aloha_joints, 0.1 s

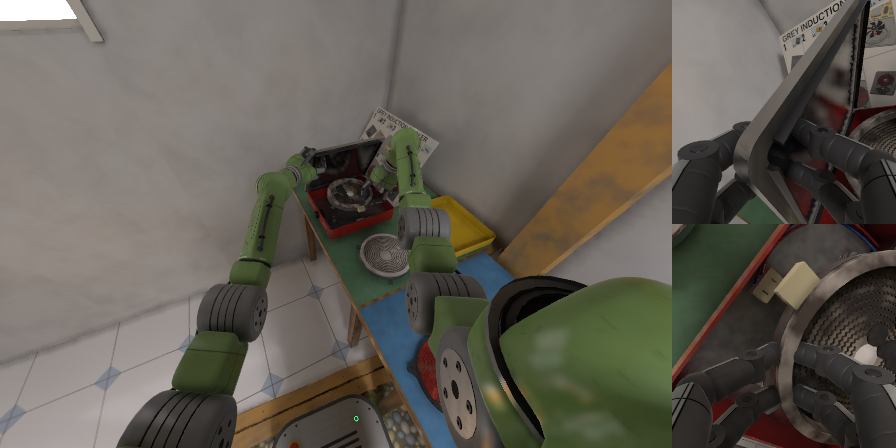R joints 23 54 24 29 61 -122 -24, 703 -380 97, 23 25 -94, 64 69 34, 4, tips 19 -8 145, 18 12 146, -18 12 146, -18 -9 146. L joints -23 37 38 32 45 -39 29, 793 -200 248, 72 -66 -19, -63 -51 -58, 3, tips 18 12 146, 18 -7 144, -18 -9 144, -18 11 145. Torso joints 603. Base. Head -20 46. Camera 112 -29 651, 65 -23 -72, -33 -94 0
[-0.409, 0.643, 0.662, 0.565, 0.793, -0.685, 0.513, 0.03, 0.018, 0.012, 0.146, 0.018, -0.007, 0.144, -0.018, -0.009, 0.144, -0.018, 0.011, 0.145, 0.409, 0.935, 0.416, 0.501, 1.062, -2.126, -0.423, 0.03, 0.019, -0.008, 0.145, 0.018, 0.012, 0.146, -0.018, 0.012, 0.146, -0.018, -0.009, 0.146, 0.603, 0.000, 0.000, 0.000, -0.341, 0.798]

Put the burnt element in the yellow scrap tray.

[-0.412, 0.636, 0.665, 0.569, 0.781, -0.672, 0.518, 0.00, 0.019, 0.001, 0.141, 0.018, 0.011, 0.134, -0.018, 0.015, 0.129, -0.018, -0.010, 0.134, 0.413, 0.929, 0.433, 0.501, 1.079, -2.140, -0.414, 0.00, 0.019, 0.013, 0.133, 0.018, -0.022, 0.125, -0.018, -0.022, 0.125, -0.018, 0.024, 0.125, 0.603, 0.000, 0.000, 0.000, -0.339, 0.798]
